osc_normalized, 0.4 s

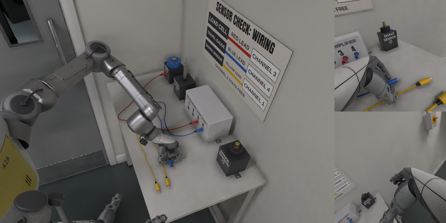R 470 -80 328, 45 74 -50, 84 -55 -5, 104, tips 9 -10 133, 25 112 135, 7 113 135, -11 113 131. L 568 248 5, 6 -38 -92, -99 -16 0, 10, tips 17 -32 122, 18 -70 123, 6 -47 79, -11 -43 71. Camera 524 -321 894, 4 70 -71, 100 -6 0

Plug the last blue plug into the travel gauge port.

[0.000, -0.001, 0.000, 0.000, 0.000, 0.000, -1.00, 0.000, 0.000, 0.000, 0.000, 0.000, 0.000, 0.000, 0.000, 0.000, 0.000, 0.000, 0.000, -0.001, -0.004, -0.013, 0.000, 0.000, 0.000, 0.92, 0.004, -0.040, -0.010, 0.005, 0.039, -0.013, 0.000, 0.000, -0.018, 0.000, -0.003, -0.016]
